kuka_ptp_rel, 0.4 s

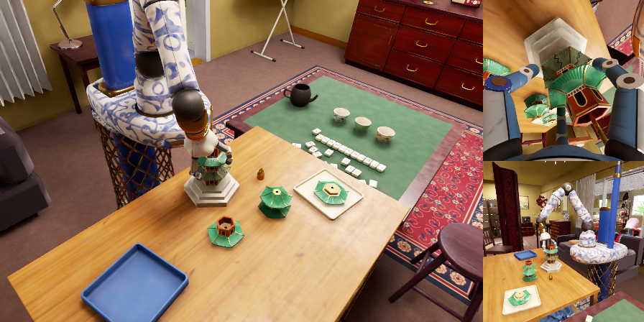R joints 30 25 8 120 15 50 -142, 391 -71 137, -11 32 -94, -30 89 34, 98, tips 0 -51 147, 54 25 147, -55 25 147. Torso joints 583. Base. Camera 930 -557 757, -49 59 -64, 73 68 5

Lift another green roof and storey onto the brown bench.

PTP_REL {A1 0.09, A2 -2.81, A3 0.07, A4 -0.68, A5 -0.24, A6 3.39, A7 0.89}
GRIP(82.9)
